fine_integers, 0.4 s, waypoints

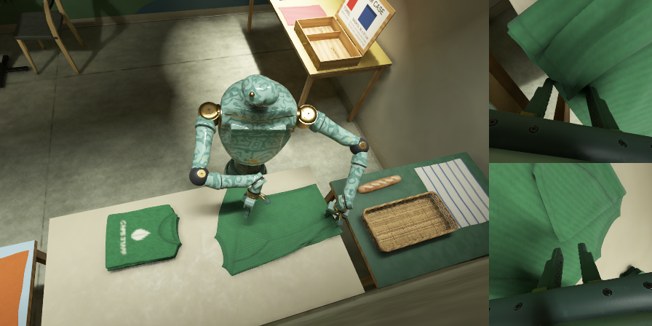R 462 -47 901, 54 -20 -82, 75 -34 57, 24. L 446 443 820, 0 0 -100, -45 -89 0, 50. Base. Camera 972 -185 2293, -51 9 -86, 4 100 8
46208,-4664,90099,21853,14206,4828,2369,44597,44322,82013,-30569,7229,-4,4970,0,0,0

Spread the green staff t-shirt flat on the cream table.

46223,-4645,90114,21857,14207,4835,2369,44613,44346,82054,-30564,7365,-125,3570,-4,12,-3
